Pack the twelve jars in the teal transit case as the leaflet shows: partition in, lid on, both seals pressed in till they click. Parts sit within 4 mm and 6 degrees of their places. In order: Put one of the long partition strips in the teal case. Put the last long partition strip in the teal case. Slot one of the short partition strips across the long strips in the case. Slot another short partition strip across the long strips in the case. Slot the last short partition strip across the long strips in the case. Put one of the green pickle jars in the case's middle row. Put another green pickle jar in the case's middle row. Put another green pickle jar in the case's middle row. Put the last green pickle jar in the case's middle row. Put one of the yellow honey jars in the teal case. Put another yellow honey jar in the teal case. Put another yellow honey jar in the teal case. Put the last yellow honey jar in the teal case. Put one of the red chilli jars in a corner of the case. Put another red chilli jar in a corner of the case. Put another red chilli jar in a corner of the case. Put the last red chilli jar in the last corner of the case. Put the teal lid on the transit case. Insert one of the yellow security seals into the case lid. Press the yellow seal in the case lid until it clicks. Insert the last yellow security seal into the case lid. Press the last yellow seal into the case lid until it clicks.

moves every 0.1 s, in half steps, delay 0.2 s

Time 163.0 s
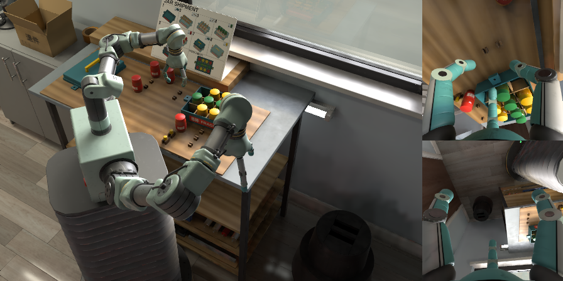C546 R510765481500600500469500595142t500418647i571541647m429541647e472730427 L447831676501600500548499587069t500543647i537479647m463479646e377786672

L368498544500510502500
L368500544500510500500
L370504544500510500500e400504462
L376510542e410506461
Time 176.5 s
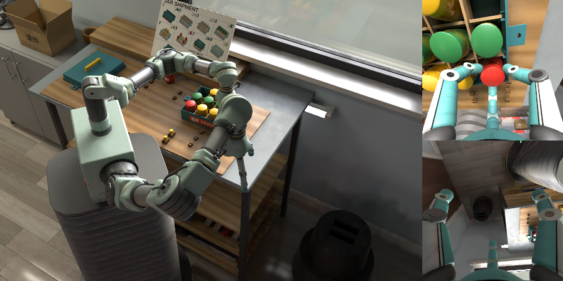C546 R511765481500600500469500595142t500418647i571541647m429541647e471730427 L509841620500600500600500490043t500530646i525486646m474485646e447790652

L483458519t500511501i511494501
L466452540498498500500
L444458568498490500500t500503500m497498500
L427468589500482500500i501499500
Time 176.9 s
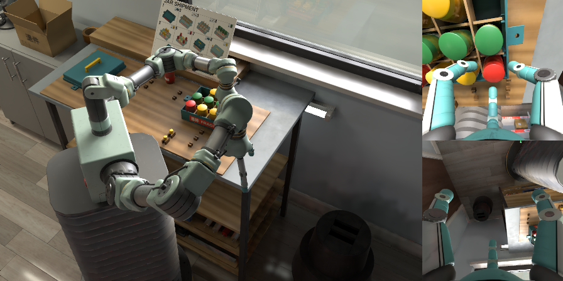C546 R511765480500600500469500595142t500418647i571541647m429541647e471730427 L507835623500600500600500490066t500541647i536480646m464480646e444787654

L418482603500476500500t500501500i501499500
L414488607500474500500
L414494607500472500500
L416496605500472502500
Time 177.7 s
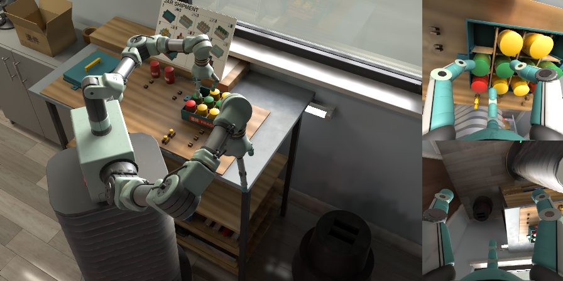C546 R511765481500600500469500595142t500418647i571541647m429541647e471730427 L480831657500600500598500519069t500543647i537479647m463479646e412784670

L416496605500472500500
L416496605502472500500
L416496605502472500500
L416498605502472500500
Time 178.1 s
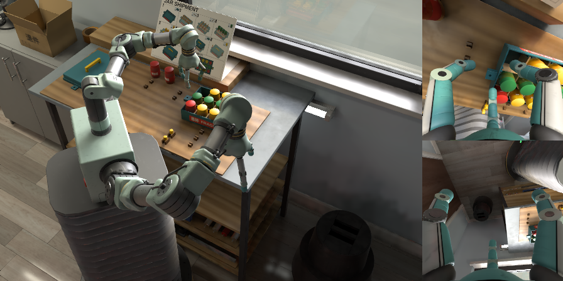C546 R510765481500600500469500595142t500418647i571541647m429541647e471730427 L466831676500600499594500535069t500543647i537479647m463479646e396785672

L416502605500474500500
L416504603500474500500
L422510597502480500500
L431516584502486502500
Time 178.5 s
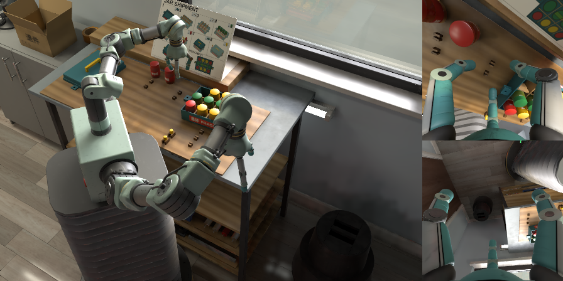C546 R511765481500600500469500595142t500418647i571541647m429541647e472730427 L452832694501600499587500549069t500543647i537479647m463479646e385785673

L451522559502492502500
L472524532
L489516511
hold
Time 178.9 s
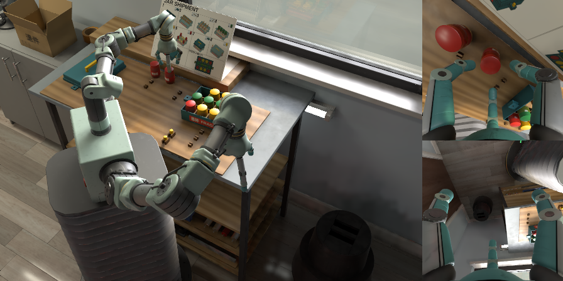C546 R510765481500600500469500595142t500418647i571541647m429541647e472730427 L442835707500600500583500555069t500543647i537479647m463479646e381786672

hold
hold
hold
hold
hold
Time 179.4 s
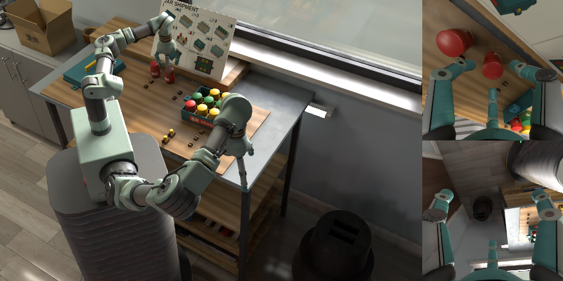C546 R510765481500600500469500595142t500418647i571541647m429541647e472730427 L442837707500600500583500555069t500543647i537479647m463479646e381786672

L500496494
hold
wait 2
L498516498t500496500i496502500m503502500
L500534496t500488500i490506500m510505500
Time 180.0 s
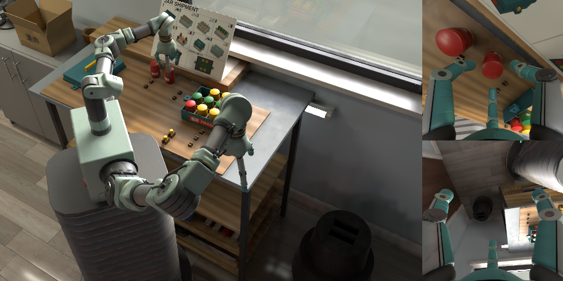C546 R511765481500600500469500595142t500418647i571541647m429541647e472730427 L442837707500600500583500555069t500543647i537479647m463479646e380786672

L500534496t500488500i490506500m510505500
L500520498t500488500i490506500m510505500
L498504498t500496499i495503499m504502499
Lt500487495i483510493m516509494
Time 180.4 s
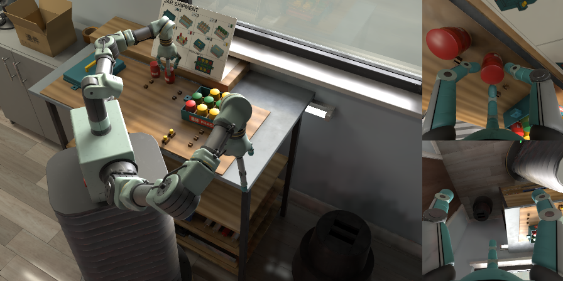C546 R511765481500600500469500595142t500418647i571541647m429541647e472730427 L442842707500600500583500555045t500530647i527484647m473484646e380788672

Lt500479491i474515486m525515487
L500494496t500477489i472517484m526516485
L500484496t500478490m525515486
L504470492i474515486m524514487
L521456477t500479491i475515486
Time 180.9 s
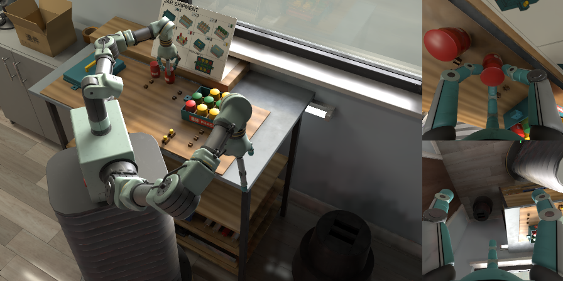C546 R511765481500600500469500595142t500418647i571541647m429541647e472730427 L442842707500600500583500555037t500527645i524486646m477487645e380788672

L542448457t500480491m523514487
L568444434500498500500
L585444417500494500500i476515487m523513488
L597446406500492500500
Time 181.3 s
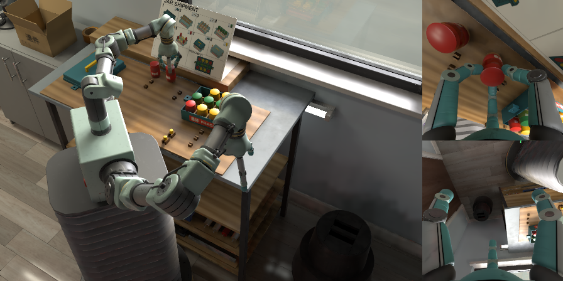C546 R510765481500600500469500595142t500418647i571541647m429541647e472730427 L446836703500600500583500555037t500527645i524486646m477487645e384786673

L598448402500492500500
L598452404500492500500
L596454404500492500500t500481492m522514488
L595454406500492498500
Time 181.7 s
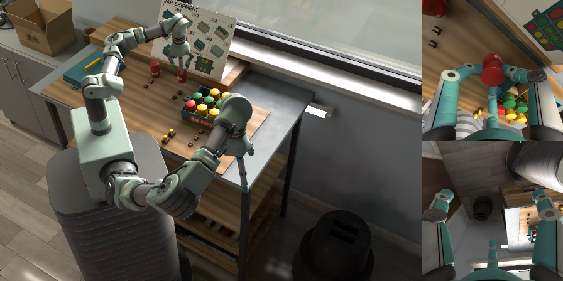C546 R511765481500600500469500595142t500418647i571541647m429541647e472730427 L463827687500600500581500559037t500527645i524486646m477487645e397783672

L587458413498492498500i477515487
L570466430m522513488
L547474451500496500500
L524484472500498500500
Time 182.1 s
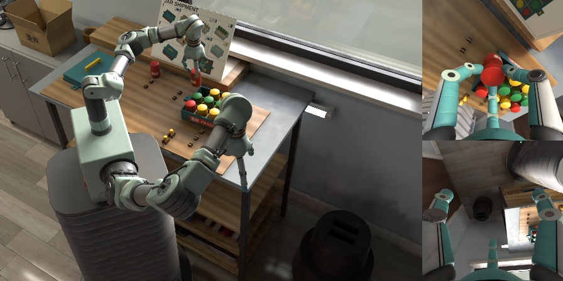C546 R511765481500600500469500595142t500418647i571541647m429541647e471730427 L479820672500600500578500563037t500527646i524486646m477487645e412780669

hold
hold
hold
hold
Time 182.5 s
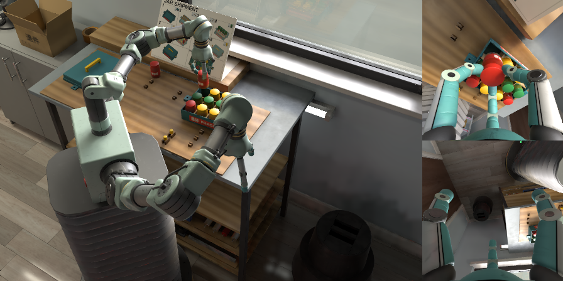C546 R511765481500600500469500595142t500418647i571541647m429541647e471730427 L484818667500600500577500563037t500527646i524486646m477487645e416779668

hold
hold
L498506498
L498520500
L498542500
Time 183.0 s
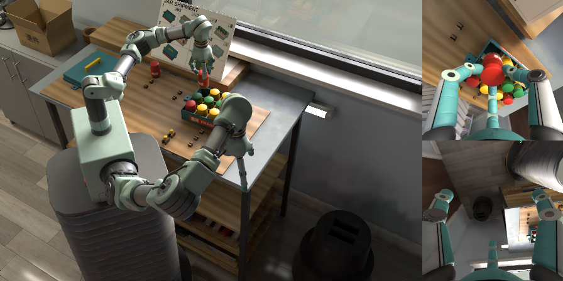C546 R511765481500600500469500595142t500418647i571541647m429541647e471730427 L484818667500600500577500563037t500527646i524486646m477487645e416779668

L498558500
L498570500
L498572498
L498564498
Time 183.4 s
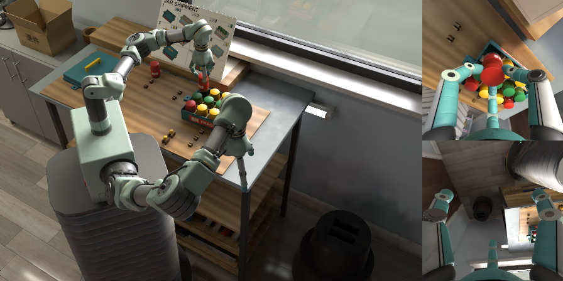C546 R511765481500600500469500595142t500418647i571541647m429541647e471730427 L484826668500600500577500563037t500527646i524486646m477487645e415785669

L498552498
L498538498
L498528498
L498516498
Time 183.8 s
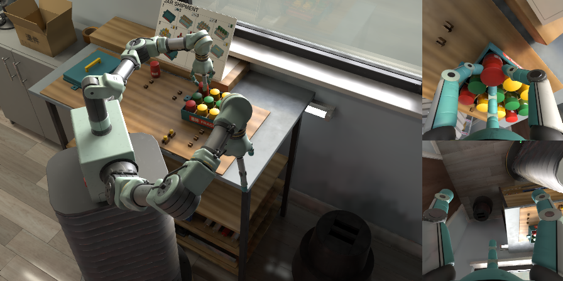C546 R511765481500600500469500595142t500418647i571541647m429541647e471730427 L484838668500600500577500563037t500527646i524486646m477487645e414790669

hold
hold
hold
hold
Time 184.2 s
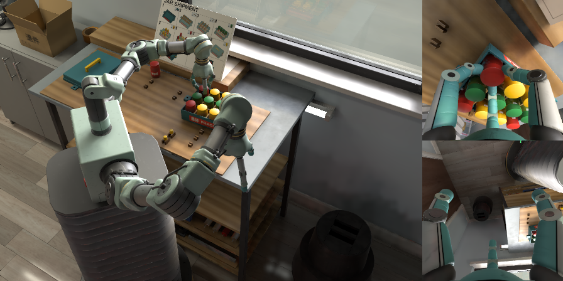C546 R511765481500600500469500595142t500418647i571541647m429541647e471730427 L484841668500600500577500563037t500527646i524486646m477487645e414792669

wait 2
L496498500
hold
Li477515488m522514488
L498498498
hold
L498500498t500485495i483512492m517511492
L498498498t500495499i494504498m506504498
Lt500501500i501500500m499500500
Lt500502499i502499500m498499500
L498496500t500503499i502498500m498498500
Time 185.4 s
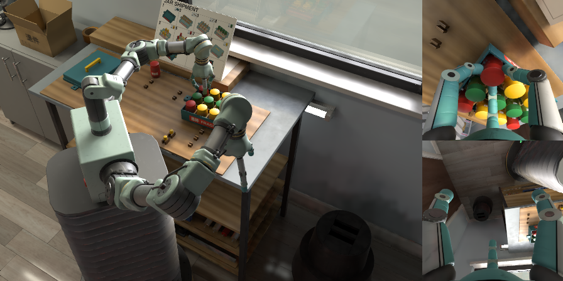C546 R511765481500600500469500595142t500418647i571541647m429541647e471730427 L484841668500600500577500563040t500528646i525486646m476487645e413792669

L498484500t500503500i503498500m497498500
L494468502t500512501i510494501m489494501
L477454515m489494501
L454450535502498500500i507496500
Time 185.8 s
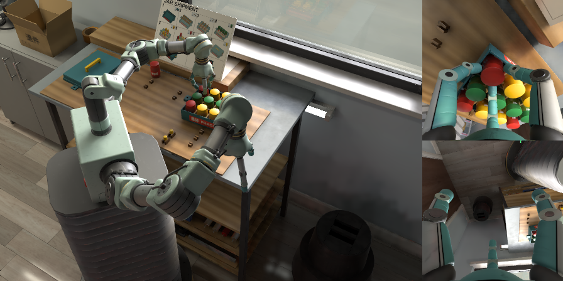C546 R511765481500600500469500595142t500418647i571541647m429541647e471730427 L484839668500600500577500563051t500534646i529483646m472484646e414791669

L425458559502490500500t500503500i504498500
L406470576500482500500
L393482587500476500500t500501500i501499500
L389490591500474500500
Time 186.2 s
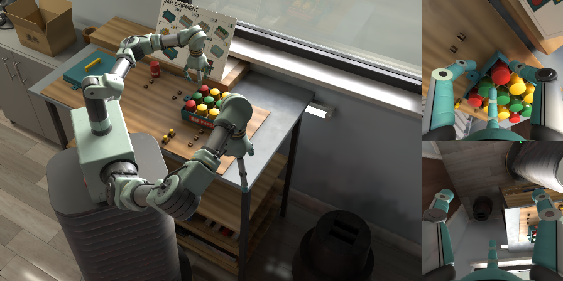C546 R511765481500600500469500595142t500418647i571541647m429541647e471730427 L474832676500600501574499567068t500542646i537479647m464479646e404787671

L389494591500474500500
L391496591500474502500
L391496589500474502500
L391498589500474500500
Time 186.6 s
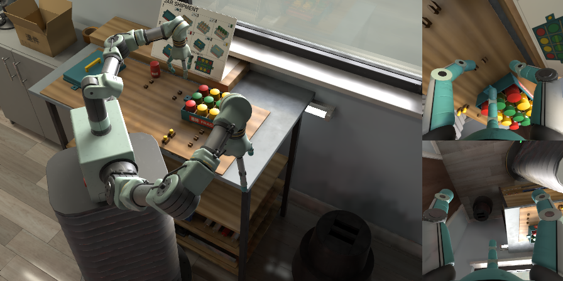C546 R510765481500600500469500595142t500418647i571541647m429541647e471730427 L452831694500600500562500579069t500543646i537479647m464479646e388786673

L391500589500474500500
L391502589500476500500
L397510582502480502500
L408516574502486500500
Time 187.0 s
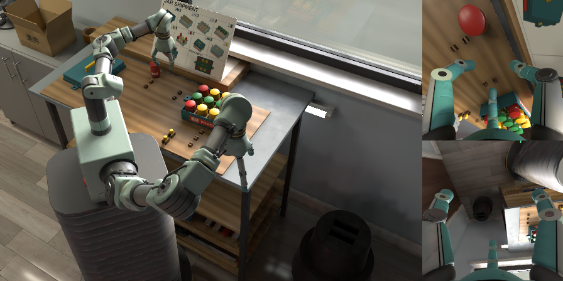C546 R510765481500600500469500595142t500418647i571541647m429541647e472730427 L436832708500600499550500586069t500543646i537479647m464479646e377786672

L435522552
L462524530
L485516511
L494508500
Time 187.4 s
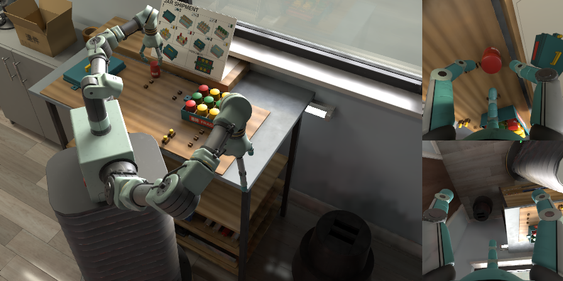C546 R510765481500600500469500595142t500418647i571541647m429541647e472730427 L423835719501600500545500589069t500543646i537479647m464479646e372787671

hold
hold
hold
hold
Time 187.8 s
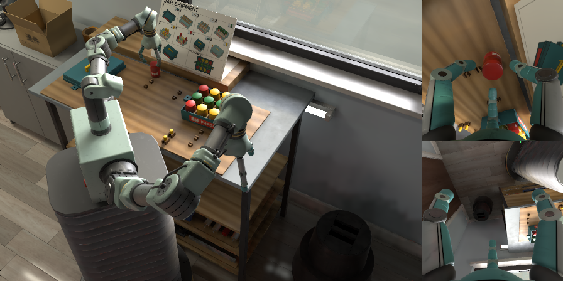C546 R510765481500600500469500595142t500418647i571541647m429541647e472730427 L423837719500600500545500589069t500543646i537479647m464479646e371787671

hold
L500494496
hold
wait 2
L500496498
